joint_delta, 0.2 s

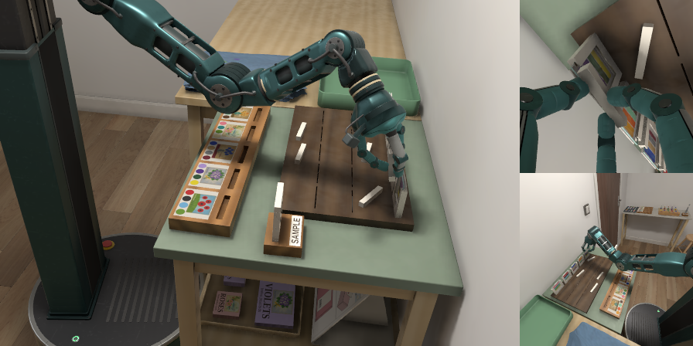R joints 25 54 73 -21 -80 -131, 664 -291 115, 37 -1 -93, -29 95 -13, 25, tips 0 -27 153, 8 5 150, -23 13 153. Torso joints 530. Base. Camera 376 -1119 649, 4 83 -56, 100 -2 3

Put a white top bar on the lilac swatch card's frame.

R506522444504548511498t500502499i483490488m501499500 B500500500
